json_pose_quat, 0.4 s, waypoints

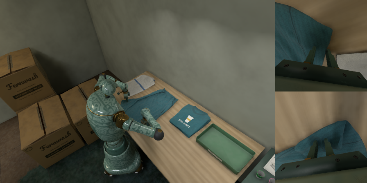R 331 -203 17, -1 0 -100, -100 -4 1, 22. L 363 255 15, -4 -6 -100, 52 85 -8, 34. Base. Camera -147 -1110 1428, 33 67 -67, 82 -55 -14
{"right": {"position": [0.331, -0.203, 0.017], "rotation": [0.004, 0.720, -0.694, -0.005], "gripper": 0.022}, "left": {"position": [0.363, 0.255, 0.015], "rotation": [0.013, -0.270, -0.962, 0.037], "gripper": 0.034}, "base": [0.000, 0.000, 0.000]}

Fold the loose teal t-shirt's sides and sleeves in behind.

{"right": {"position": [0.331, -0.203, 0.016], "rotation": [0.003, 0.718, -0.696, -0.005], "gripper": 0.017}, "left": {"position": [0.364, 0.255, 0.013], "rotation": [0.016, -0.270, -0.962, 0.037], "gripper": 0.028}}
